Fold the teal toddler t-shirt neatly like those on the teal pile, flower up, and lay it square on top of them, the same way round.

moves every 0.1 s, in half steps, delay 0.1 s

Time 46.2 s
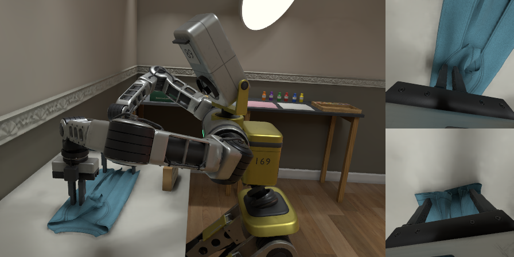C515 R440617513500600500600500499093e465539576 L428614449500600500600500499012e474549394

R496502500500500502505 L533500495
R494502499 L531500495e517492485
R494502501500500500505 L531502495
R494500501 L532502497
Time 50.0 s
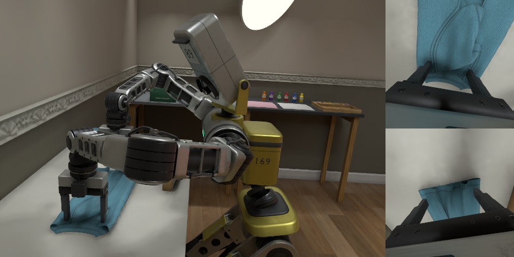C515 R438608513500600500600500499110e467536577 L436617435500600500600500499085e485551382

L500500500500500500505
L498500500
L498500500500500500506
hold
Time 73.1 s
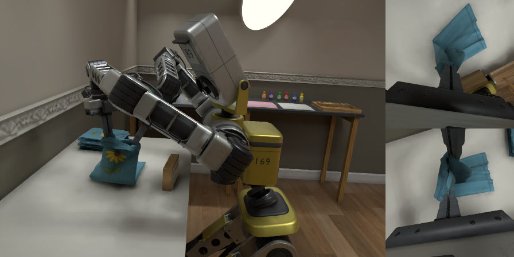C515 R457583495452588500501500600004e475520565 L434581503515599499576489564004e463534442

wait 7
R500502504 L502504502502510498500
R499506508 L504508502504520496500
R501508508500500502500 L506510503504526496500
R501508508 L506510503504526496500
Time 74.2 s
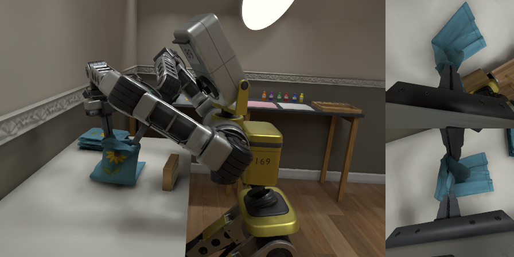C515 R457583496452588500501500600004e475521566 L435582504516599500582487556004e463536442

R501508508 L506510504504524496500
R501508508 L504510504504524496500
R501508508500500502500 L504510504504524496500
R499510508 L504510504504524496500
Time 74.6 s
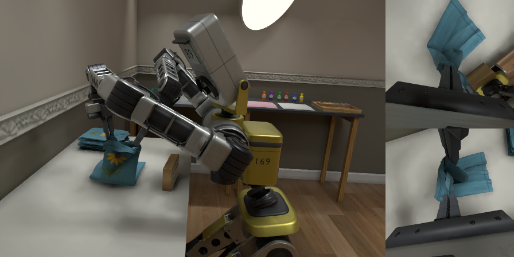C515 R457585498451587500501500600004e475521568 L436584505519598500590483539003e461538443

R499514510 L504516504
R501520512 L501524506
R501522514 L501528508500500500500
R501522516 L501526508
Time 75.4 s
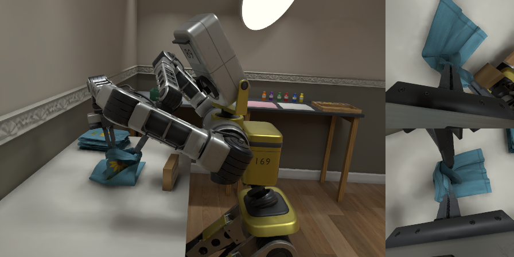C515 R457594504450587500501500600004e474524572 L436594508520598500593481531003e459544444

R501512508 L502514504
L500504502
R500500500 L498500500
hold
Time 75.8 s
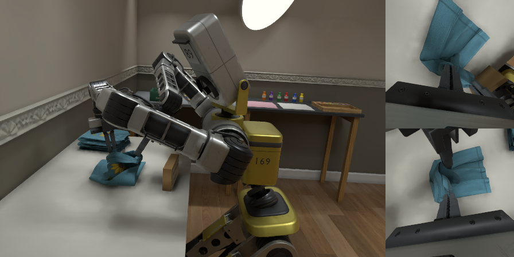C515 R457596505450587500501500600004e473525572 L436597509520598500593481531003e459544445

hold
hold
R497504506500500498500 L494502503500486502500
R497506510 L487504509497472506500
R497508514500500496500 L485506511496466506500
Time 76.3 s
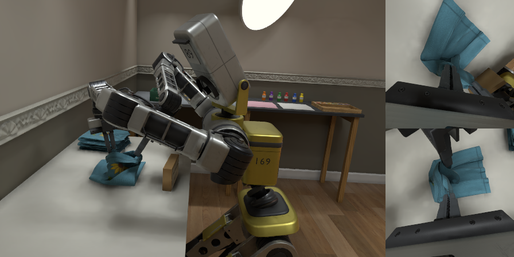C515 R457597506451587500501500600004e473526574 L435598509518598501590483541003e459544445

R497508514500500496500 L485506511496466506500
R495508512500500496500 L485508511497466506500
R495506512500500496500 L485506511497466508500
R497506514 L483506511497466508500e505490512
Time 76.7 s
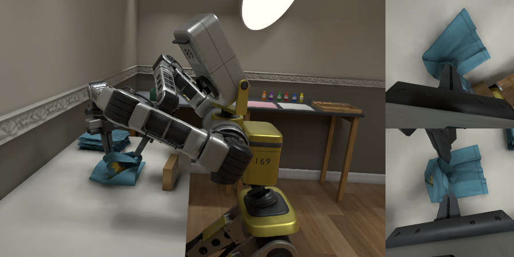C515 R456598509454589501501500600004e473528577 L431599512513599502577488563003e459544447

R497508514500500496500 L483506511497466506500e507488515
R497508512500500496500 L485506511497466506500e505494514
R497506512498500496500 L485506511496466506500
R497506514498500496500 L485506509496466506500
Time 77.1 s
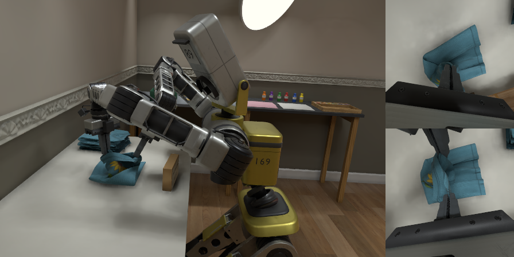C515 R455600512457590500501500600004e474530581 L428601514507600502556494583003e461542451

R497508514500500496500 L485506509497466508500
R497508512500500496500 L485506509497466508500
R497508512500500496500 L485506509497466506500
R495508514500500496500 L485506511496466506500
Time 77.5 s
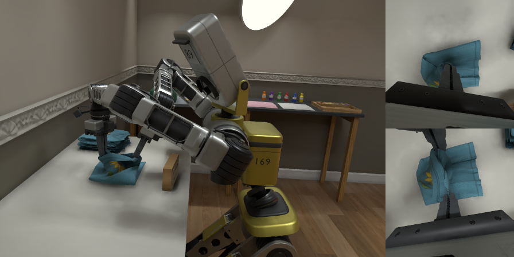C515 R455602515459591500501500600004e474532584 L425602516503600502535498593003e461542454

R495508514500500496500 L485506511496468506500
R498510518 L489510515497476506500
R500514520500500498500 L494516520501482506500
R500518520500500496500 L496518522501486506500
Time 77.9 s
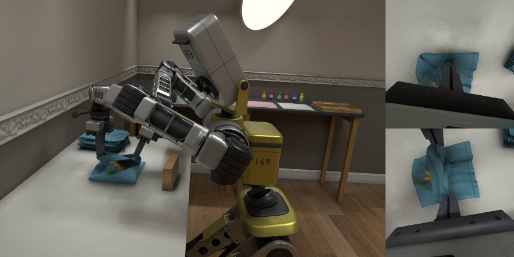C515 R454605519462592500501500600004e475534588 L422605520498600500515500599003e462543459

R498518520 L498516520499488506500
R498516522500500498500e508508521 L496516520501488506500
R500516522500500498500e510508521 L496518520502486504500
R500518522500500498500e508512521 L496518522502486504500
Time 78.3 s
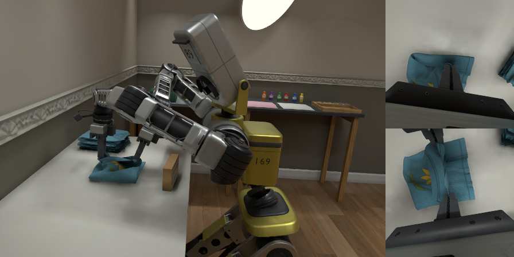C515 R454608523463593500501500600004e476537592 L422608524494600501507500600003e463545462

R498516520500500498500 L498516522499488506500
R499510512500500498500 L499508512
R502504504
hold
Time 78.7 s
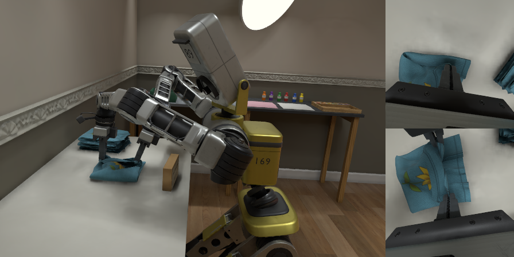C515 R454610526465594500501500600004e477539595 L421610527492600500501500600003e463546465

hold
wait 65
R500502502 L498504502
R502506502500500500515 L498506502500498500515
R502504502 L498506504
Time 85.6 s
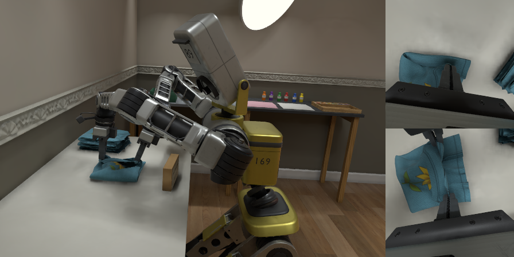C515 R454610526464593500501500600004e477539595 L421610527492600500501500600003e463546466

R502500504500500500512 L498502504500500500517
R501496506500500498500 L500496504500500498500
R502490504 L500488504501500494500
R498480498500500496500 L502480500501500492500
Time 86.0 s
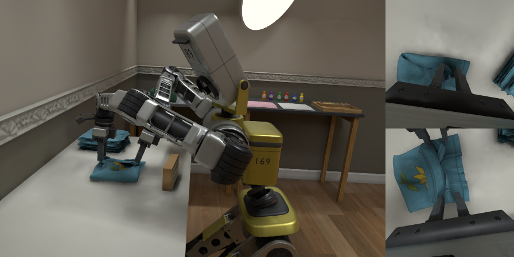C515 R454610527465594500501500600027e478539596 L421610528494600500501500600026e463547467

R497472492501500494494 L503472494501500490494
R496466478501500494500 L504466478499500488500
R495466463498500496491 L507466462499500488492
R492474451498500496500 L508474449501500490500
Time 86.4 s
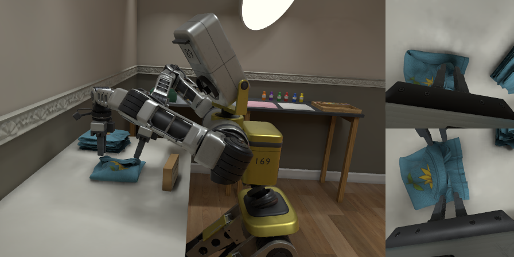C515 R453604524469595500501500600013e477536593 L422604525501600500501500600012e463545465

R492486451 L508486449501500492500
R495496469e487486467 L505496466
R499500490 L503500490498500498500
R500500500500500500500
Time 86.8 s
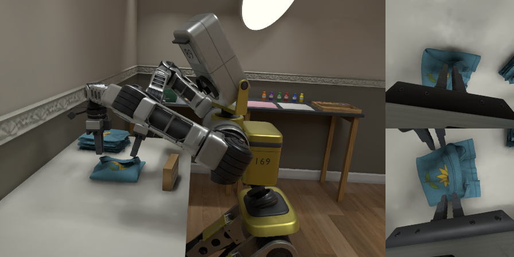C515 R452601516470596500501500600013e474533586 L423601516506600501501499600012e462543457

hold
hold
hold
hold
hold
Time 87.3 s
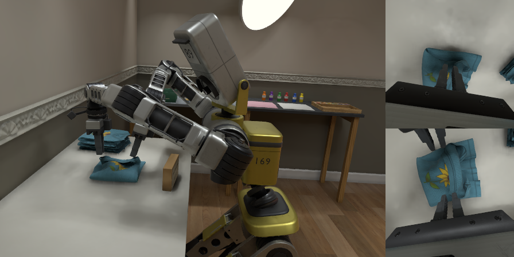C515 R452601516470596500501500600013e474533586 L423601516506600500501500600012e462543457

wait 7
R494518481510504499500 L504518480512500503500
R487536463520506496500 L507538462522500506500
R489542461526508496500 L506540458528498504500
R496536476524508498500 L504536474526498500500
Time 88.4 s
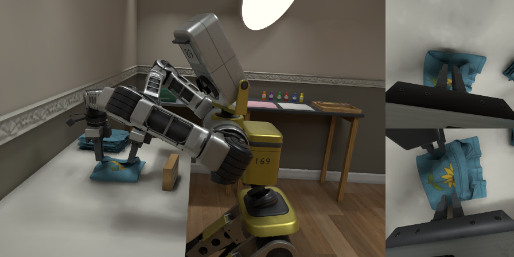C515 R450607510473595513505487599013e467533571 L424607510503599513500487599012e459542442

R501528486520506500500 L501528486520500500500
R500520496514504501500 L500520496516500499500
R501510512510502501500 L501510512512500499500
R500504526508502501500 L500504526508500501500
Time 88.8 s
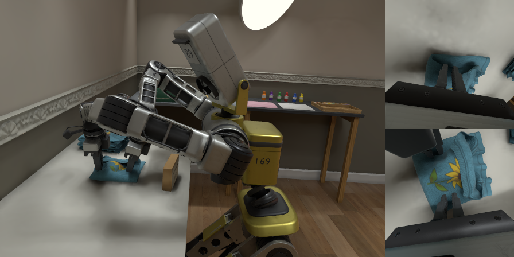C515 R450612509473593526508475597013e464533562 L424612509503597526500474597012e458546434

R499500532506502501500 L499500534506500501500
R499500532506502501497 L501500534506500501500
R501500532506500499494 L499502530506500501500
R501502532504500498500 L499502530504500500500
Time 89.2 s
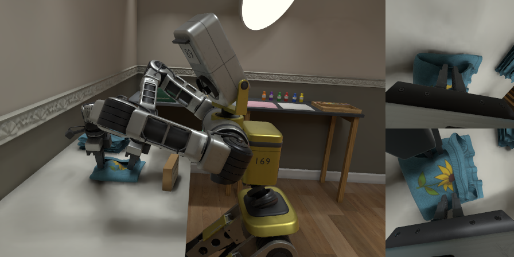C515 R451612516474592530509471595003e465533566 L424612516503595530500470595012e457548438

R499502532504502500509e510492519 L499500532504500500500
R501500532506502501500 L501500534506500499500
R501500532506502501500 L501500532506500499500
R499502532504502500500 L501502532506500501500
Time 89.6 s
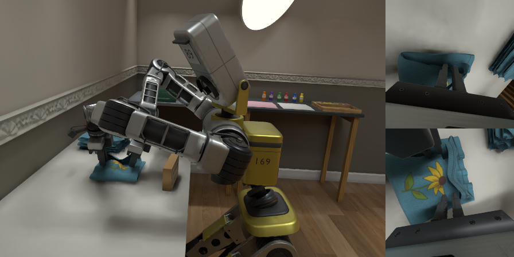C515 R451612523474590534510468594012e467532570 L424612523504594534500466594012e457550442

R499502532504502500500 L499502532506500501500
R501502532506502499500 L499502532506500501500
R501502532506500499500 L501502532
R499502530506500501500 L501504532504498500500
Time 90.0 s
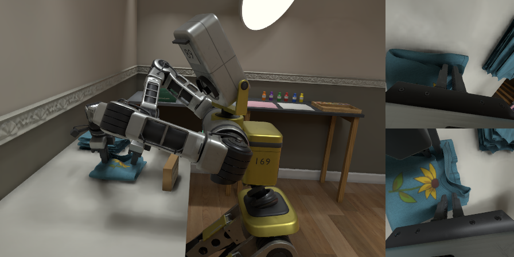C515 R451613530475589538511464593012e469532574 L424613530503593537500463593012e457552447

R499502532 L501502532
R499502532 L499502530502500500500
R501502532 L499502532
R501502532 L499502532
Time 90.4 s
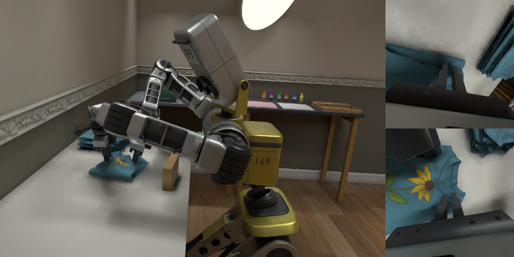C515 R451613537475589539511463592012e471533580 L424613537503592539500461592012e457554453

R499500532 L501500532
R499498530 L501498530
R502488526 L500488526
R500476520e524488526 L498476520
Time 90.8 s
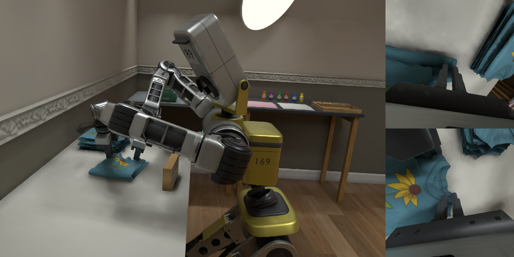C515 R451612544475589539511463592012e475534587 L425612544503592539500461592012e459555460

R499460510494500499500e532484525 L499460510496500500500
R500454500490498499500 L500454500490500501500
R500470498 L502468498
R500490498 L500490500498500500500
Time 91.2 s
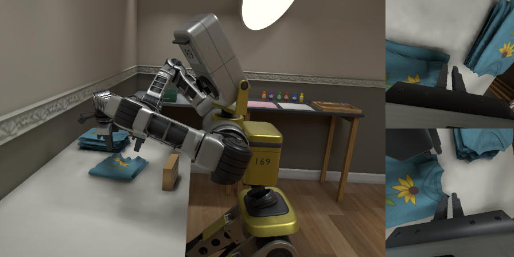C515 R451604545474590534510467594012e481531592 L425604545503594535500465594012e461551465

R500500498500500500500
R500500500 L500500500
L500498496
L503486484498500500500
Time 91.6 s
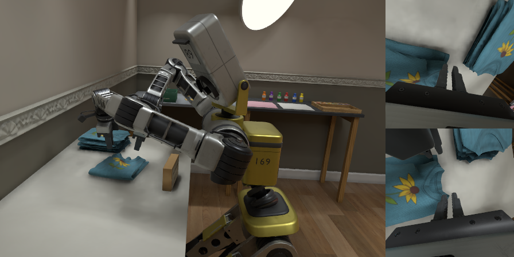C515 R451604545474590534510467594012e481531592 L425604545503594535500465594012e461551464

L508474473496500500500
L513470465496500500500e501464466
R500500498500502500500 L513470465496500500500
R497500494496514502500 L511470465494500499500
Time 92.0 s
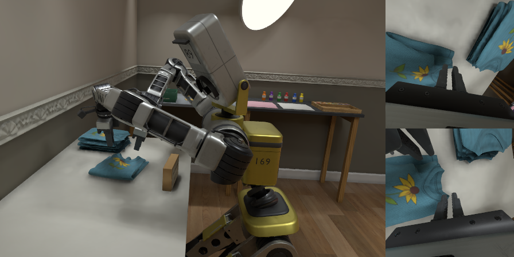C515 R451604545475590535511467594012e480531592 L427598538503595532500468595012e461545458

R493500487492526503500 L511472465
R491500483490530503500 L511480463496500500500
R494500481490530503500 L510490459496500500500
R494500481490530503500 L508496453
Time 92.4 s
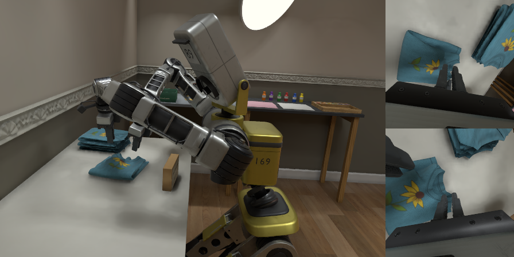C515 R449604541479592533531474591012e478531589 L429593530503596529500471596012e461540450

R492500481490530503500 L509496447496500500500
R492500481490530503500 L511492443496500502500
R493500483490530503500e495494488 L513492437496500502500
R491500483490530503500 L514492431494502499500
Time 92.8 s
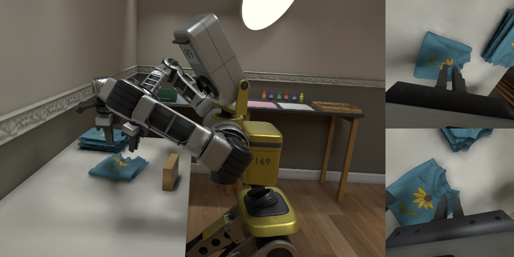C515 R448604537485594530552482583012e476531587 L432592517502596526500474596012e462536438

R492500481490530503508 L514492429494502499500
R492500481490530503500 L514492425494500499500
R492498481490532503513 L515490423494500499500
R492500481490530503500 L517490421494500499500
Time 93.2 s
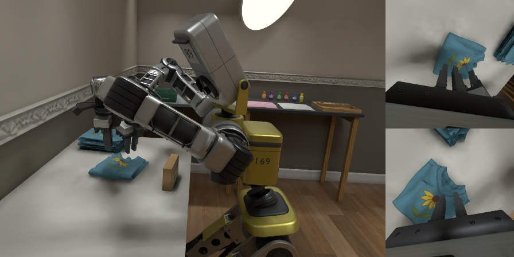C515 R446604533489596526571489570029e475531584 L435590501502597522500478597012e466533424

R491500483490530503508 L517492419494500501500
R491500483490530503500 L515492419494500501500e532490436
R492500481490530503508 L515490419494500499500e533492441
R492500481490530503500 L517490421494500499500e535498441
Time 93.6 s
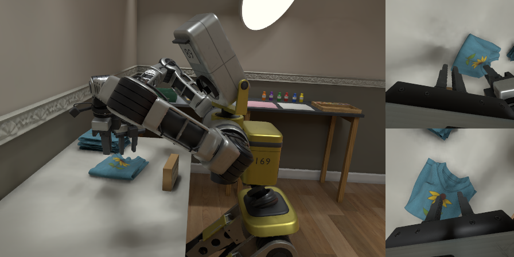C515 R444604529492598520585496552045e474531583 L438588483501598518500482598012e472532410

R492498481490530503509 L517492421494500499500e535502443
R492498481490530503500 L515492423494500499500
R492500481490530503508 L514490427494500499500
R492502481490530503500e499494490 L514492431494500501500
